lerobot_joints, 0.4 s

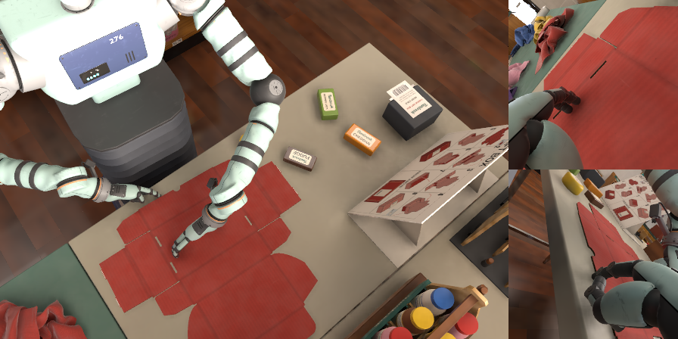R joints -7 37 -33 130 48 -55 -1, 279 -99 -7, 12 18 -98, 55 81 22, 0, tips 28 66 79, 26 94 101, 5 33 54. L joints 57 27 -65 77 97 -57 -25, 464 -18 -3, 1 -2 -100, -4 100 -2, 81, tips 11 31 88, 18 -110 90, 1 -111 90. Torso joints 254. Base. Camera 830 -90 1123, -36 25 -90, 55 83 1
{"right_j1.pos": -6.7, "right_j2.pos": 36.9, "right_j3.pos": -33.2, "right_j4.pos": 129.5, "right_j5.pos": 48.4, "right_j6.pos": -55.4, "right_j7.pos": -0.5, "right_grip.pos": 0, "right_thumb_x.pos": 27.7, "right_thumb_y.pos": 65.6, "right_thumb_z.pos": 79.3, "right_index_x.pos": 25.5, "right_index_y.pos": 93.6, "right_index_z.pos": 101.4, "right_middle_x.pos": 4.7, "right_middle_y.pos": 33.4, "right_middle_z.pos": 53.7, "left_j1.pos": 57.3, "left_j2.pos": 27.3, "left_j3.pos": -64.7, "left_j4.pos": 77.5, "left_j5.pos": 96.5, "left_j6.pos": -56.7, "left_j7.pos": -25.1, "left_grip.pos": 100, "left_thumb_x.pos": 10.6, "left_thumb_y.pos": 31.5, "left_thumb_z.pos": 88.3, "left_index_x.pos": 17.9, "left_index_y.pos": -110.1, "left_index_z.pos": 89.7, "left_middle_x.pos": 1.4, "left_middle_y.pos": -111.1, "left_middle_z.pos": 90.1, "t1.pos": 254.4, "forward.pos": 0.0, "left.pos": 0.0, "turn_left.pos": 0.0}

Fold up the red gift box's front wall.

{"right_j1.pos": -6.0, "right_j2.pos": 36.5, "right_j3.pos": -33.0, "right_j4.pos": 128.7, "right_j5.pos": 47.4, "right_j6.pos": -54.6, "right_j7.pos": -1.3, "right_grip.pos": 0, "right_thumb_x.pos": 28.1, "right_thumb_y.pos": 65.9, "right_thumb_z.pos": 79.4, "right_index_x.pos": 23.9, "right_index_y.pos": 92.3, "right_index_z.pos": 102.0, "right_middle_x.pos": 4.8, "right_middle_y.pos": 33.4, "right_middle_z.pos": 53.6, "left_j1.pos": 56.7, "left_j2.pos": 26.4, "left_j3.pos": -65.3, "left_j4.pos": 76.1, "left_j5.pos": 96.2, "left_j6.pos": -56.6, "left_j7.pos": -25.7, "left_grip.pos": 100, "left_thumb_x.pos": 13.6, "left_thumb_y.pos": 23.4, "left_thumb_z.pos": 94.8, "left_index_x.pos": 17.8, "left_index_y.pos": -109.8, "left_index_z.pos": 89.8, "left_middle_x.pos": 3.5, "left_middle_y.pos": -95.0, "left_middle_z.pos": 98.2, "t1.pos": 253.3, "forward.pos": 0.0, "left.pos": 0.0, "turn_left.pos": 0.0}
